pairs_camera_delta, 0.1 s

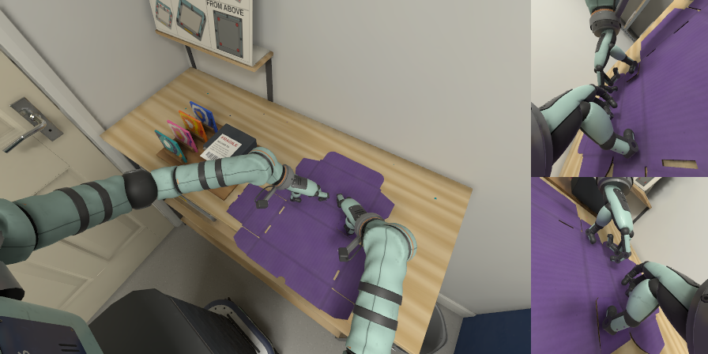R 205 106 671, 2 36 93, -20 -91 35, 29, tips 13 11 90, 13 67 91, 5 37 62. L 126 66 701, 29 48 83, -95 4 31, 30, tips 15 -9 91, 13 -68 91, 5 -36 63. Base. Camera 646, -6 -54 -84

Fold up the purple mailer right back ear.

R: position x=+1 y=+2 z=+4 rotation rx=+0.2 ry=-0.2 rz=-0.1 grip=+1 thumb thumb_x=-1 thumb_y=+0 thumb_z=+0 index index_x=+0 index_y=+0 index_z=+0 middle middle_x=+0 middle_y=+0 middle_z=+0 | L: position x=-19 y=-22 z=-12 rotation rx=-0.6 ry=+0.1 rz=+1.7 grip=+1 thumb thumb_x=+0 thumb_y=+0 thumb_z=+0 index index_x=+0 index_y=+0 index_z=+0 middle middle_x=-1 middle_y=+0 middle_z=-1 | base forward=+0 left=+0 turn_left=+0.0
